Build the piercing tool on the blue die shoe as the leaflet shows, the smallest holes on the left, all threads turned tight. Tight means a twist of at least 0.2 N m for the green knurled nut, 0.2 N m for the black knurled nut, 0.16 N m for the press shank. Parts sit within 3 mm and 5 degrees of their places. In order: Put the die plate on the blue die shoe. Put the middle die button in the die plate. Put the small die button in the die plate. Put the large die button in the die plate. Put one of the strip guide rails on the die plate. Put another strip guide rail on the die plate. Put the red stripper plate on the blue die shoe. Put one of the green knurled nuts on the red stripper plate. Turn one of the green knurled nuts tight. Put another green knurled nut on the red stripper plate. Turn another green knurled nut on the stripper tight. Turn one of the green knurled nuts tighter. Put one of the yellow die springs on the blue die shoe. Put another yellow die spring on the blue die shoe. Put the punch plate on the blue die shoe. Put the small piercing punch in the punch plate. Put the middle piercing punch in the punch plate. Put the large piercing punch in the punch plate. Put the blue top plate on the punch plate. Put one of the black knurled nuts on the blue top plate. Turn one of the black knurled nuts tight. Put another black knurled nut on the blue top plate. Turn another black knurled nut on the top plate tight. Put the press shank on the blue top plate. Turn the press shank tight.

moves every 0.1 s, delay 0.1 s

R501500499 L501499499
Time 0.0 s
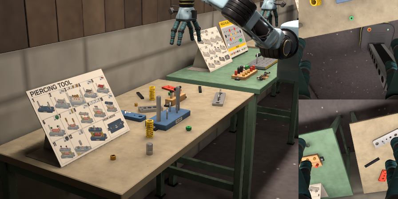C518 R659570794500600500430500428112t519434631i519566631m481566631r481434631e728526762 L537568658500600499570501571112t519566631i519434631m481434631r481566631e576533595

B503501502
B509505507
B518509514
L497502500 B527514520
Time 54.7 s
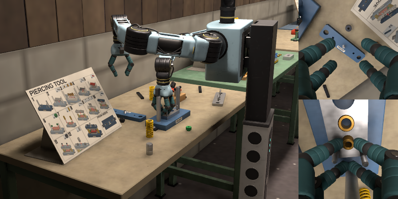C518 R514654680500600499580500439011t519487630i519514630m481506628r481494628e537588753 L467607682500600500401500486034t519525631i519475631m481475631r481525631e489560609

hold
R501500501t500498500
Ri500502500
R501499501
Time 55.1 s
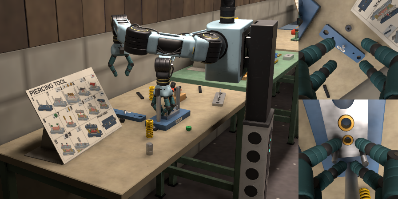C518 R514654680500600500580500439017t519484630i519517630m481510628r481490628e537588752 L467607682500600500401500486034t519525631i519475631m481475631r481525631e489560609

R501495501t500499500
R501491501t500499500
R501487500m500504501r500496501
R501486500t500499501i500500501m500506502r500494502
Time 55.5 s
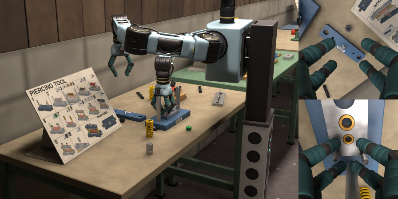C518 R514653680500600500580500439019t519483630i519518630m481510628r481490628e537588753 L467607682500600500401500486034t519525631i519475631m481475631r481525631e489560609

R501489500m500507503r500493503
Rt500499501i500500501
R501497501m500503501r500497501
Rr500498500
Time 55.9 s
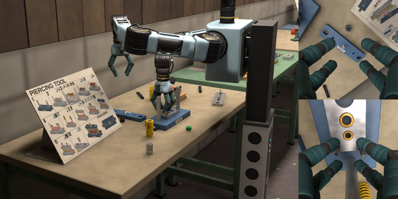C518 R514649680500600500580500439021t519481631i519519631m481517631r481483631e536586753 L467607682500600500401500486034t519525631i519475631m481475631r481525631e489560609

Rm500502500
Rr500499500
hold
R501498501t500494500i500506500m500506501r500494501
R501491505500497500500t500491500i500509500m500509501r500490501
R499481512500492500500m500508500
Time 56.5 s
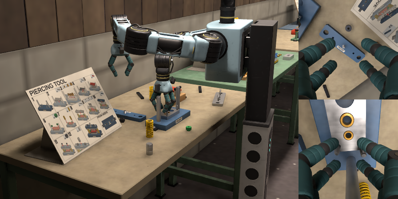C518 R514649680500600500580500440027t519478631i519521631m481522631r481479631e536586753 L467607682500600500401500486034t519525631i519475631m481475631r481525631e489560609

R496472529500482500500r500495500
R492467547500470500500
R488474563500457500500
R486484573500446500500
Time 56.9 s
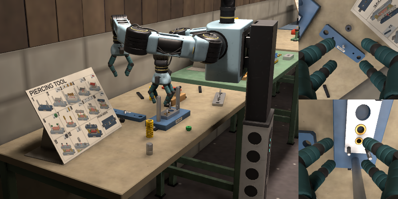C518 R512642688500600499588500453039t519472631i519527631m481528631r481472631e538582760 L467607682500600500401500486034t519525631i519475631m481475631r481525631e489560609

R485493578501439500500
R486497579501438500500
R487499574501444500500
R488500567501453500500
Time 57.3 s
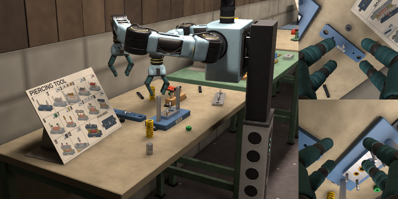C518 R507638714500600499598500522039t519472631i519528631m481528631r481472631e547577777 L467607682500600500401500486034t519525631i519475631m481475631r481525631e489560609

R492501550501466500500
R495502532501479501500
R498502516500489501500
hold
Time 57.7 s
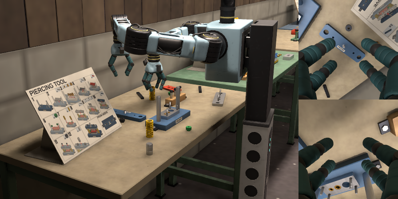C518 R504639730500600499583500556039t519472631i519528631m481528631r481472631e556576785 L467607682500600500401500486034t519525631i519475631m481475631r481525631e489560609

hold
hold
hold
B500501501
B503508506
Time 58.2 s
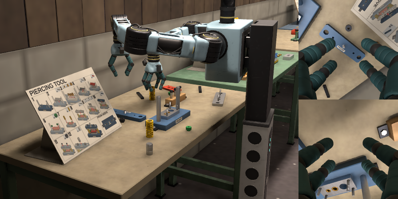C518 R504639731500600499582501558039t519472631i519528631m481528631r481472631e557576786 L467607682500600500401500486034t519525631i519475631m481475631r481525631e489560609

B507522516
B512536527
B515547534
B516552538
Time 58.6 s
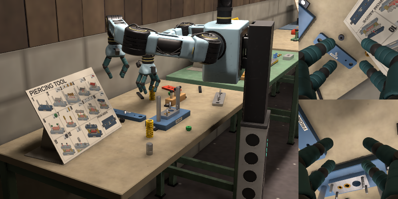C518 R494639718499600499578501562039t519472631i519528631m481528631r481472631e546576778 L460607667500600499402500481034t519525631i519475631m481475631r481525631e486560598

B515551538
B513544533
R505499504500500500500 B510533524
R504499505 B506518513
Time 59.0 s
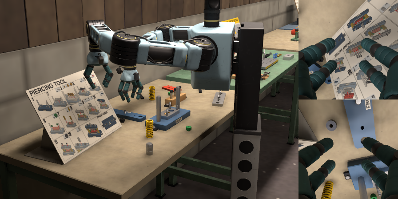C518 R477639691500600500572500569039t519472631i519528631m481528631r481472631e521576755 L448608636500600501404500471034t519525631i519475631m481475631r481525631e481560569

hold
hold
hold
hold
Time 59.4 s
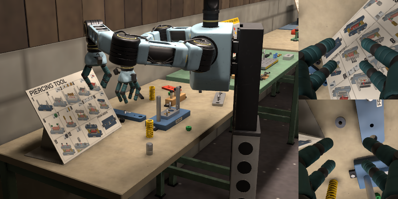C518 R474639686500600500571500571039t519472631i519528631m481528631r481472631e517576750 L446607631500600500405500469034t519525631i519475631m481475631r481525631e480560563

hold
hold
hold
hold
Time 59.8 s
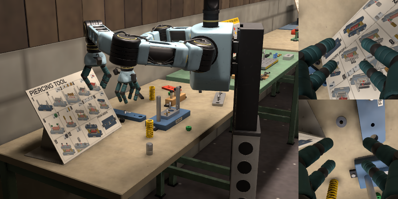C518 R474639685500600500570500571039t519472631i519528631m481528631r481472631e516576749 L446607630500600500405500469034t519525631i519475631m481475631r481525631e481560563

hold
hold
hold
R501492500
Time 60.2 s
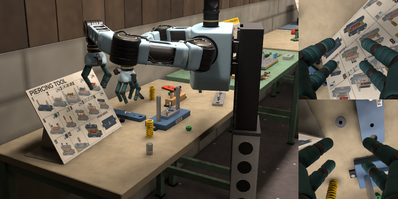C518 R474639686500600500571500571039t519472631i519528631m481528631r481472631e516576749 L446607631500600500405500469034t519525631i519475631m481475631r481525631e481560563

R500482501500499500500
R494465503500493500500
R486450505500486500500
R474440509500474500500
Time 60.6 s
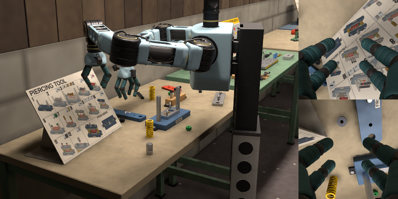C518 R473634686500600500569500572039t519472631i519528631m481528631r481472631e516574749 L446607631500600500405500469034t519525631i519475631m481475631r481525631e481560563

R463435513500463500500
R456433516500452500500
R452432517500445501500
R452436518500440501500
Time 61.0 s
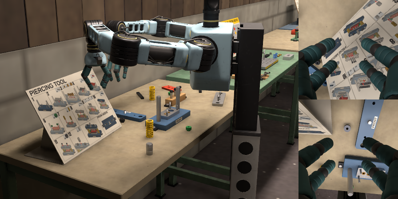C518 R461612691501600500533500594039t519472631i519528631m481528631r481472631e514566746 L446607631500600500405500469034t519525631i519475631m481475631r481525631e481560563

R452443518500439501500
R452466518500441501500
R453491517500445501500
R458521516501454502500
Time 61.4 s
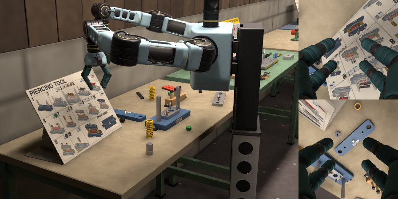C518 R447596696501600499475501597039t519472631i519528631m481528631r481472631e509559737 L446607631500600500405500469034t519525631i519475631m481475631r481525631e481560563

R466543513501464502500
R477556510501477502500
R488560506501487502500
R496552503
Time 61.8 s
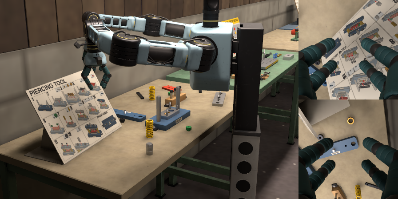C518 R434608700501600499435501576039t519472631i519528631m481528631r481472631e505562729 L446607631500600500405500469034t519525631i519475631m481475631r481525631e481560563

R500540502
R501524501
hold
R502504500500500500500
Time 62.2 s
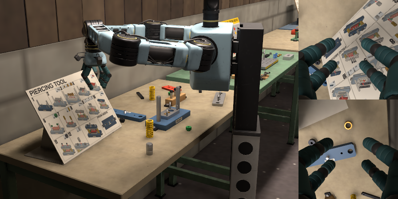C518 R433620701500600500432500574039t519472631i519528631m481528631r481472631e504569729 L446607631500600500405500469034t519525631i519475631m481475631r481525631e481560563

R502501500
hold
hold
R502491500
R502481500
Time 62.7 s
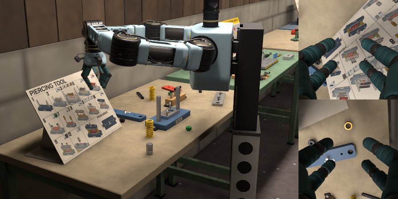C518 R433621701500600500432500574039t519472631i519528631m481528631r481472631e504569729 L446607631500600500405500469034t519525631i519475631m481475631r481525631e481560563

R503468502
R506464504
R510483508
R514509511
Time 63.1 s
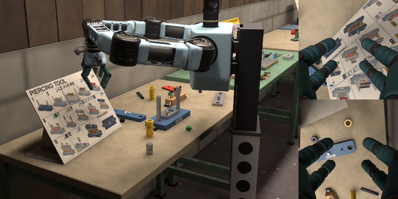C518 R434612701500600500432500574039t519472631i519528631m481528631r481472631e505566730 L446607631500600500405500469034t519525631i519475631m481475631r481525631e481560563

R512536511
R508553507
R504562503
R502565501
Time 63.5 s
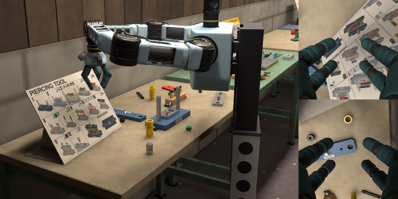C518 R437623704500600500432500574039t519472631i519528631m481528631r481472631e507569735 L446607631500600500405500469034t519525631i519475631m481475631r481525631e481560563

R502565500
R502563500
R502553500
R502540500
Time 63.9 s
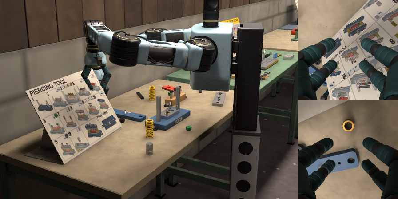C518 R437643704501600500432501574039t519472631i519528631m481528631r481472631e507579734 L446607631500600500405500469034t519525631i519475631m481475631r481525631e481560563

R502524500
hold
hold
hold
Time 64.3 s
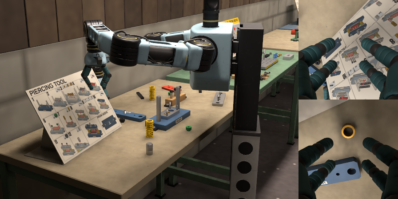C518 R437652704500600500432500574039t519472631i519528631m481528631r481472631e507583733 L446607631500600500405500469034t519525631i519475631m481475631r481525631e481560563

hold
R501503500
R501507500
R501514500
R501520500500500501500
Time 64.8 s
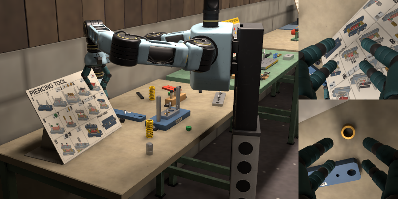C518 R437652704500600500432500574039t519472631i519528631m481528631r481472631e507584733 L446607631500600500405500469034t519525631i519475631m481475631r481525631e481560563

R501525501
R501526500t500506500i500493500m500494500r500507500
R502522500t500505500i500496500m500496500r500504500
R502515500t500506498i500490497m500491498r500510497
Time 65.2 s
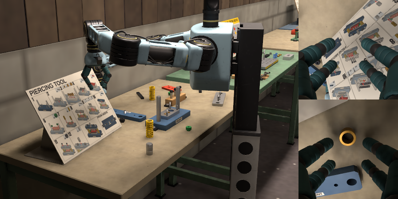C518 R437660704500600500432500574036t519474631i519526631m481527631r481473631e507587731 L446607631500600500405500469034t519525631i519475631m481475631r481525631e481560563

R502509501t500505500i500495500m500496500r500505500
Rt500504500i500496500m500496500r500504500
R501501500t500501501i500500501m500497501r500503501
Rt500498500i500502500m500496500r500503500
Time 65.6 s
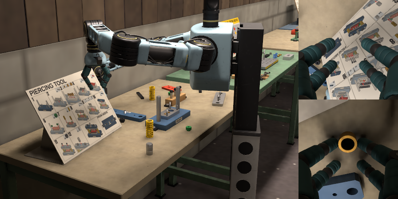C518 R437664704500600500432500574024t519480631i519520631m481521630r481481630e507589730 L446607631500600500405500469034t519525631i519475631m481475631r481525631e481560563

Rt500503499i500496499m500497499r500503499
Rt500511496i500485495m500488495r500513495
Rt500517494i500475490m500479491r500521490
Rt500517493i500473488m500479490r500521489
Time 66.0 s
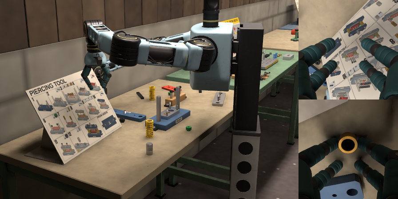C518 R437664704500600500432500574021t519481630i519519631m481515629r481486630e507589729 L446607631500600500405500469034t519525631i519475631m481475631r481525631e481560563

Rt500517493m500486493r500514493
Rt500516494i500475489m500489495r500511495
Rm500490495r500510495
Rt500515495i500476490m500490496r500509496
Rt500514495i500477490m500491496
Ri500478490m500492496r500508496
Rt500513496i500479491m500493497r500507497
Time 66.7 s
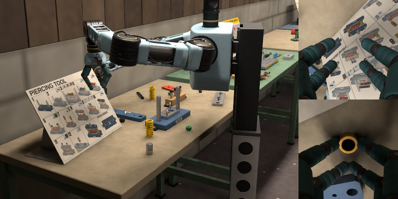C518 R437664704500600500432500574019t519482630i519518631m481506627r481495627e507589729 L446607631500600500405500469034t519525631i519475631m481475631r481525631e481560563

Rt500512496i500480492m500494497r500506497
R502498500i500481493m500495498r500505498
Rt500511496i500482493m500496498r500504498
Rt500510497i500483494m500497499
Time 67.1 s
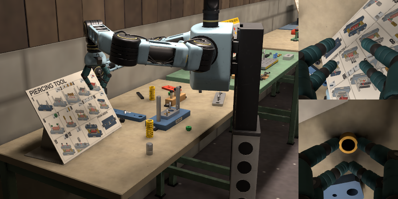C518 R437664704500600500432500574020t519482630i519518631m481507627r481494627e507589729 L446607631500600500405500469034t519525631i519475631m481475631r481525631e481560563

R502499501r500503499
Ri500484494m500498499
Rt500509497r500502499
Ri500485494m500498499r500502499
R502496500i500486495m500499500r500501500
R503490500
R509477503t500508497m500499499
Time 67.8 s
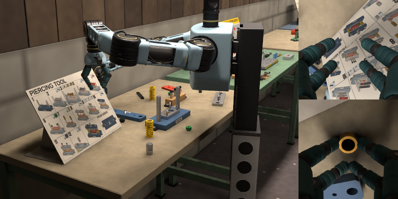C518 R437664704500600500432500574020t519482631i519518631m481507628r481494627e507589730 L446607631500600500405500469034t519525631i519475631m481475631r481525631e481560563

R519463507r500501499
R534451510
R550443512
R560442507t500510497i500483493m500496498r500504498
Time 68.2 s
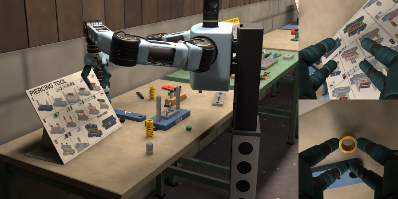C518 R440657705499600500432499574020t519482631i519518631m481508627r481494627e510584739 L446607631500600500405500469034t519525631i519475631m481475631r481525631e481560563

R563446498t500511497i500482493m500495498r500505498
R559457484i500481493m500495498
R553471469t500511496e510487512
R544485458i500483493m500496498
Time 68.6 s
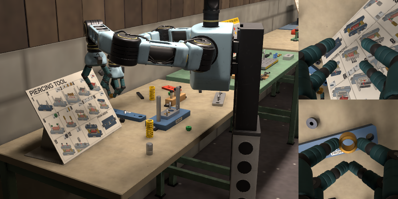C518 R460637706498600500432498574020t519482631i519518631m481507627r481494627e520577754 L446607631500600500405500469034t519525631i519475631m481475631r481525631e481560563

R536497450t500510497i500484494m500497499r500502499
R526505453t500509497i500485494m500498499
R518512464r500501499
R511512477m500499499
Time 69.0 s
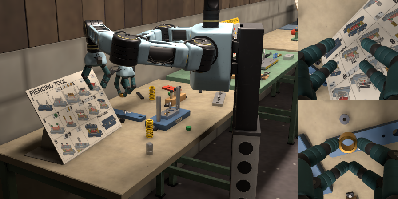C518 R471634694498600500432499574020t519482631i519518631m481507627r481494627e519576752 L446607631500600500405500469034t519525631i519475631m481475631r481525631e481560563

R506509488i500486495m500499500
hold
R502501499499500500500i500484494m500498499r500502499
R501500500
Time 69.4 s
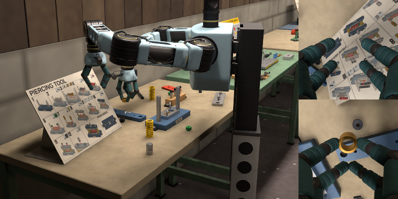C518 R474638686499600500432499574020t519482631i519518631m481508627r481494627e516577749 L446607631500600500405500469034t519525631i519475631m481475631r481525631e481560563

hold
hold
R501499500
B497497500
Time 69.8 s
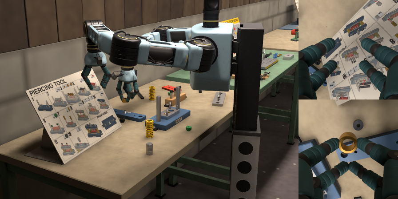C518 R474638686500600500432500574020t519482631i519518631m481507627r481494627e517578749 L446607631500600500405500469034t519525631i519475631m481475631r481525631e481560563

B490487500
B481474501
B474465501
B471462501
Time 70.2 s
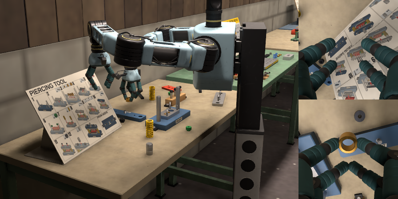C518 R480638690500600500432500573020t519482631i519518631m481507627r481494627e522578754 L452608636500600501405501469034t519525631i519475631m481475631r481525631e486560567

B473465500
B480473500
B490487500
hold
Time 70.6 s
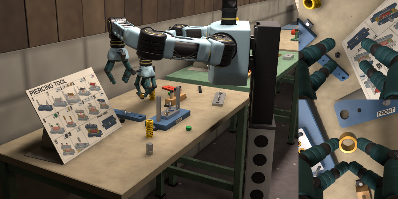C518 R495637704499600499432500573020t519482631i519518631m481507627r481494627e535578766 L467606649499600499405499469034t519525631i519475631m481475631r481525631e500560579

hold
hold
hold
hold
